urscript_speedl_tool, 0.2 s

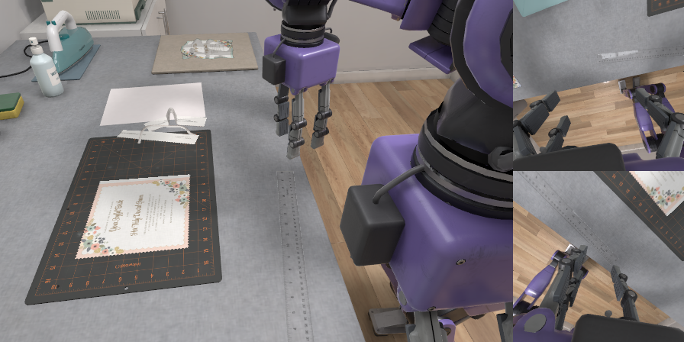R 68 346 525, 0 100 0, -56 0 83, 54. L 115 282 142, 0 100 0, -12 0 99, 128. Camera 1286, 0 64 77, 100 -1 0

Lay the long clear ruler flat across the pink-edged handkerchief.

speedl(in_tool([0.071, -0.097, 0.071, 0.02, 0.03, -0.70]), a=5) # right
rq_move(227) # right
speedl(in_tool([0.000, -0.007, 0.001, 0.00, 0.00, 0.00]), a=5) # left
rq_move(0) # left
